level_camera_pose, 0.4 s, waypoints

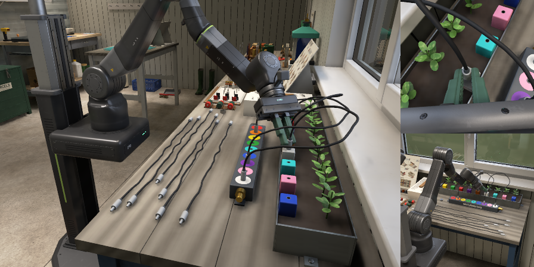R 225 319 699, 20 71 -68, -96 0 -29, 11. Base. Camera 1278, 0 39 92, 100 1 0
R556580425520571432404500471011 B500500500

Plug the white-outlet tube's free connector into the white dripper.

R556579425520571432404500471026
